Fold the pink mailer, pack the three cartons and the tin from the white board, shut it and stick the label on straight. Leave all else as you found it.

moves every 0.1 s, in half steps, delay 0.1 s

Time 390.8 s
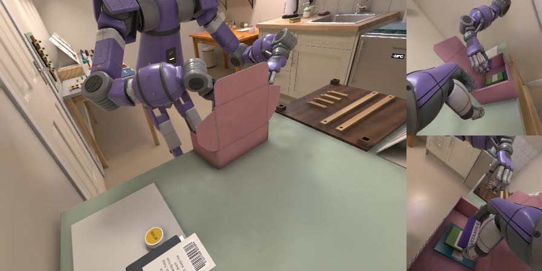C533 R510595409500600501583500556069t515506625i521590625m504591625r488591621e418551400 L550586439481594472553534578046t515484624i521423625m504423625r487422621e539571529

R496562502
R498548501
R500536500
R499518498
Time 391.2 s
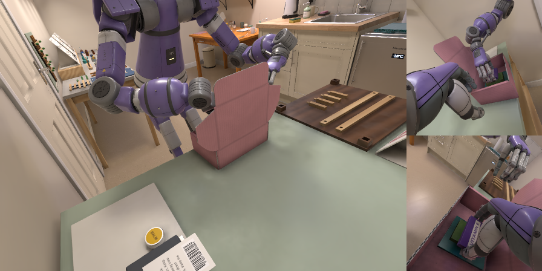C533 R509608410500600501583500556069t515506625i521590625m504591625r488591621e419556403 L550586439481594472553534578046t515484624i521423625m504423625r487422621e539571529

Re500496496
R500500500
hold
Rt501526497i499484500m500495500r500496500
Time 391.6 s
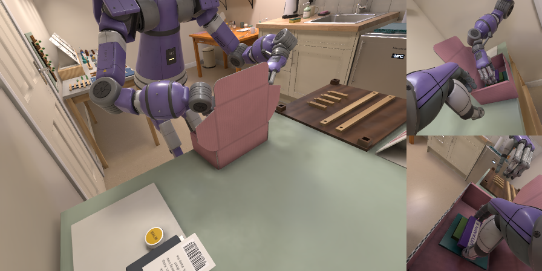C533 R510610410500600500583500556069t515506624i521590625m504591625r488591621e419556403 L550586439481594472553534578046t515484624i521423625m504423625r487422621e539571529

Rt500509500i500495500m500498500r500499500
Rt500499500i500501500m500501500r500501500
Rt500499500i500501500m500501500r500501500
Rt500499500i500502500m500502500r500502500
Rt500499500i500502500m500503500r500503500
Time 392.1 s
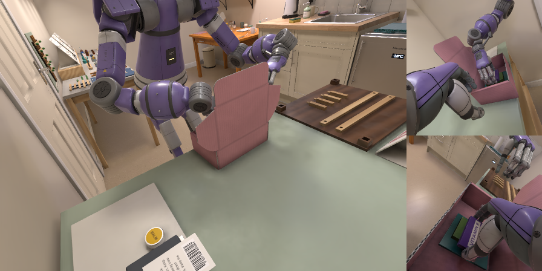C533 R510611410500600500583500556074t515503624i521592625m504593625r487593621e419556403 L550586439481594472553534578046t515484624i521423625m504423625r487422621e539571529

Rt500494500i500505500m500506500r500506500
Rt500490500i500508500m500508500r500508500
Rt500493500i500505500m500505500r500505500
Ri500501500m500501500r500501500
Rt500501500i500498500m500498500r500498500
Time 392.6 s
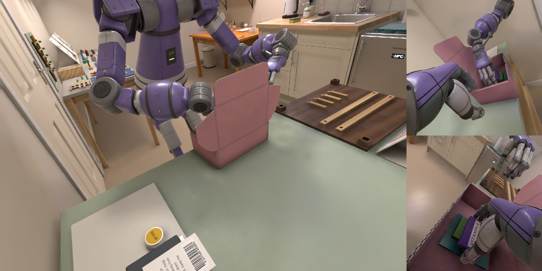C533 R510610410500600500583500556088t515495624i521598625m504599625r487599621e419556403 L550586439481594472553534578046t515484624i521423625m504423625r487422621e539571529

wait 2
R500492500
R500480500
R498452501
R494428502
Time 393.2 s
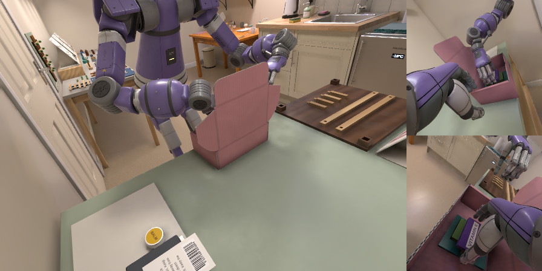C533 R510608410500600500583500556087t515496624i521598625m504598625r487598621e419555403 L550586439481594472553534578046t515484624i521423625m504423625r487422621e539571529

R483418501500504500500
R467424494500512500500
R436452477500528500500
R410480459500542500500
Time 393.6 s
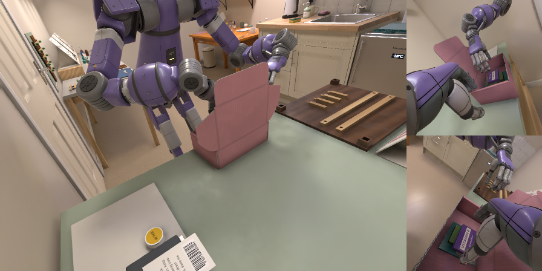C533 R505592409500600500586500551087t515496624i521598625m504598625r487598621e414550399 L550586439480594472553534578046t515484624i521423625m504423625r487422621e539571529

R400498451501550502500
R409500447501550502500
R425500444500550500500
R441500442500550500500
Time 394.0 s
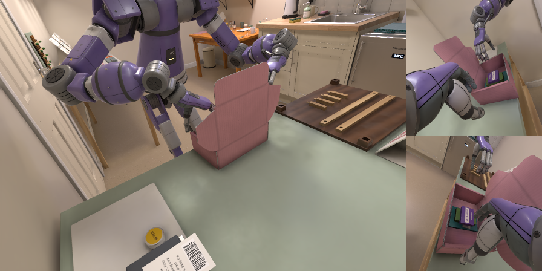C533 R485591398500600500598500518087t515496624i521598625m504598625r487598621e391542401 L550586439481594472553534578046t515484624i521423625m504423625r487422621e539571529

R447500440500550500500
R449500439500550500500
R449500439500550500500
R450500441500550500500
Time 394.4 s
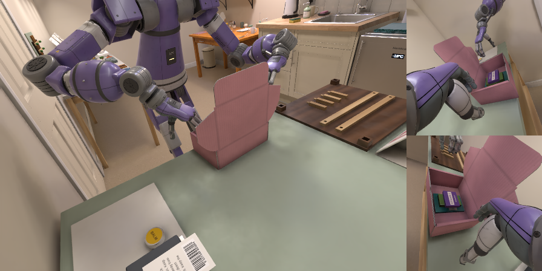C533 R474591386500600500598500481087t515496624i521598625m504598625r487598621e379534404 L550586439481594472553534578046t515484624i521423625m504423625r487422621e539571529

R450502441500550500500
R451502438500550500500
R457500438500550500500
R464500435500550500500e496490500
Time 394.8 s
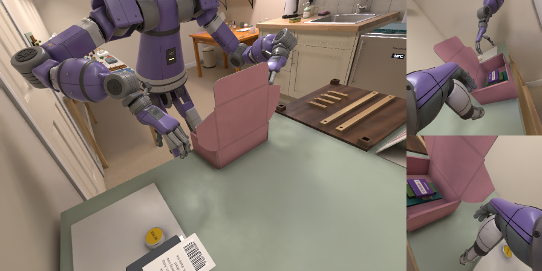C533 R464591373501600500585500447087t515496624i521598625m504598625r487598621e373527406 L550586439481594472553534578046t515484624i521423625m504423625r487422621e539571529

R474500431498550501500
R480500426499550503500
R488500425501550502500
R494500422500550500500
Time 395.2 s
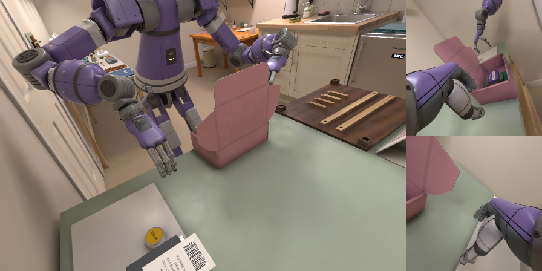C533 R458591358500600500560500420087t515496624i521598625m504598625r487598621e374528406 L550586439481594472553534578046t515484624i521423625m504423625r487422621e539571529

R497502424498550501500
R497502424498550501500
R496502422498550501500
R494502422498550501500
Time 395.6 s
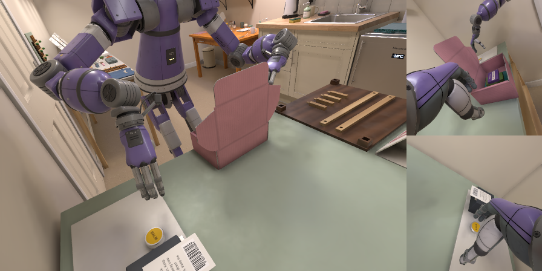C533 R457591342501600500528500404087t515496624i521598625m504598625r487598621e383537403 L550586439481594472553534578046t515484624i521423625m504423625r487422621e539571529

R496500422498550501500
R495502424500548500500
R497514436500540500500
R499526451499532503500
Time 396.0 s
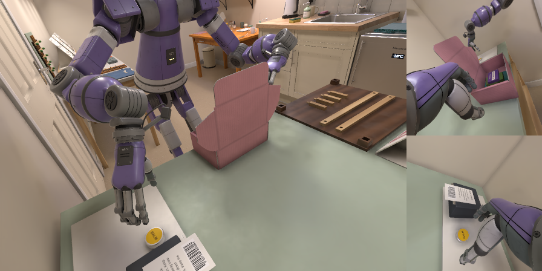C533 R456591326501600501493501400087t515496624i521598625m504598625r487598621e397543400 L550586439481594472553534578046t515484624i521423625m504423625r487422621e539571529

R500522474499518503500
hold
hold
hold
